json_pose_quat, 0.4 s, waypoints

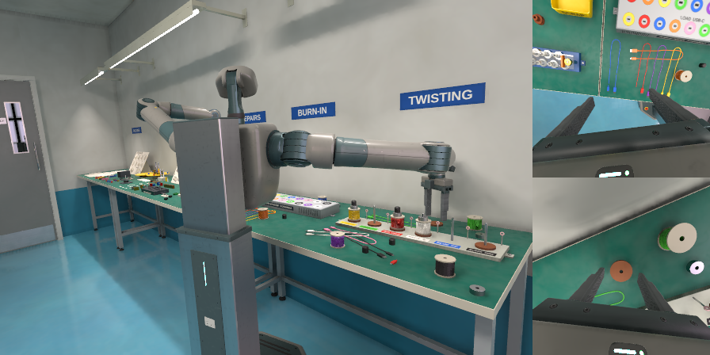R 585 -624 42, 0 0 -100, -71 -70 0, 78. L 430 447 283, 0 0 -100, 0 -100 0, 128. Base. Camera -865 -707 456, 83 53 -16, 53 -84 -6
{"right": {"position": [0.585, -0.624, 0.042], "rotation": [0.000, -0.923, 0.386, 0.000], "gripper": 0.078}, "left": {"position": [0.430, 0.447, 0.283], "rotation": [0.000, 1.000, 0.001, -0.001], "gripper": 0.128}, "base": [0.000, 0.000, 0.000]}

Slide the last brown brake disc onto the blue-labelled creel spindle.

{"right": {"position": [0.585, -0.624, 0.015], "rotation": [0.001, -0.923, 0.386, -0.002]}}
